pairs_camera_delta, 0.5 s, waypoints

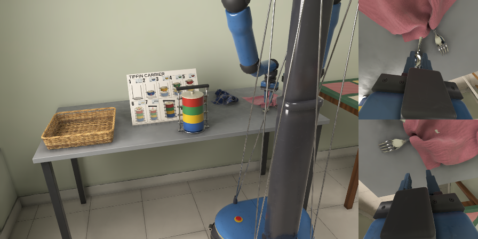R 688 -166 1813, 4 91 41, -11 -41 91, 40. L 551 -116 1774, 3 91 41, 82 21 -53, 20. Base. Camera 715, -4 -91 -42

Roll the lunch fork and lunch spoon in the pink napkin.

R: position x=-1 y=+15 z=+58 rotation rx=-0.4 ry=-14.1 rz=-6.4 | L: position x=+9 y=+32 z=+23 rotation rx=+0.3 ry=-1.3 rz=-0.6 | base forward=+0 left=+0 turn_left=+0.0
